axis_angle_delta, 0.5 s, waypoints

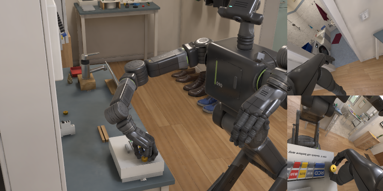R 455 -20 95, 0 0 -100, -73 68 0, 28, tips 15 25 124, 23 69 126, 6 69 125, -10 40 66, -21 39 59. L 410 445 446, 0 0 -100, -100 0 0, 96, tips 15 12 123, 21 -106 124, 4 -106 125, -13 -107 122, -28 -104 102. Base. Camera 1104 1034 991, -47 -76 -45, -86 52 1

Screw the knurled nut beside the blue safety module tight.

right position: 0.0 0.1 -0.5; rotation: 0.00 -0.01 1.00 70.2; gripper: 2.1; thumb: 0.1 0.7 -0.1; index: 0.0 -0.5 -0.1; middle: 0.0 -0.4 -0.1; ring: 0.0 0.0 -0.1; little: 0.0 0.0 -0.1
left position: -0.1 0.0 0.0
base: 0.0 0.0 0.0
